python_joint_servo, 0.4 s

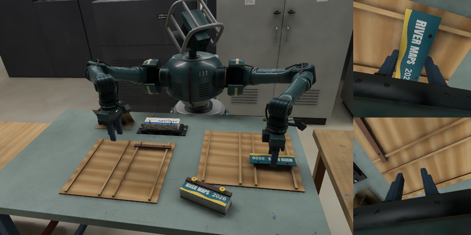R joints 118 36 -105 75 -69 98 -42, 531 -226 128, 1 0 -100, 99 -17 0, 36. L joints 119 56 -117 88 -74 88 -62, 495 354 37, 1 -1 -100, 100 1 1, 55. Torso joints 251. Base. Camera 1318 209 696, -84 -21 -51, -20 98 -7
right.servo_j([2.065, 0.620, -1.828, 1.305, -1.198, 1.707, -0.740])
right.gripper.move(0.036)
left.servo_j([2.075, 0.984, -2.040, 1.531, -1.295, 1.532, -1.083])
left.gripper.move(0.055)
torso.move(0.251)
base.move(0.000, 0.000, 0.000)

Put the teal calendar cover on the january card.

right.servo_j([2.065, 0.621, -1.829, 1.306, -1.199, 1.705, -0.740])
left.servo_j([2.171, 0.881, -2.004, 1.569, -1.197, 1.614, -0.964])
left.gripper.move(0.049)
